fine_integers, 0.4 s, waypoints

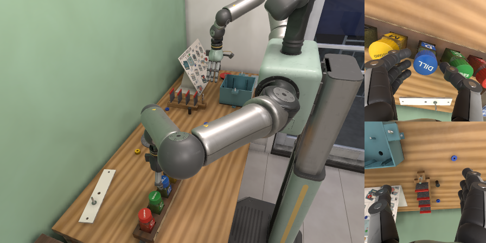R 400 -335 269, 1 0 -100, 0 100 0, 126, tips 0 -75 145, 23 74 147, 0 74 147, -23 74 147. L 427 337 119, -1 0 -100, -21 98 0, 54, tips 0 37 145, 23 -34 146, 0 -35 147, -23 -35 147. Base. Camera 93 856 859, 33 -73 -60, -93 -37 -5
40022,-33503,26926,4,31344,-39,12610,0,-7532,14508,2303,7365,14673,0,7365,14673,-2303,7365,14673,42685,33697,11853,3375,-31139,14,5379,0,3680,14480,2303,-3406,14605,0,-3469,14682,-2303,-3479,14704,0,0,0

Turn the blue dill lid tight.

39999,-33570,26937,-15,31427,15,12610,0,-7528,14510,2303,7360,14675,0,7360,14675,-2303,7361,14675,42685,33697,11653,3368,-31140,14,3610,0,2651,14481,2303,-2388,14621,0,-2417,14584,-2303,-2428,14606,35,1,2
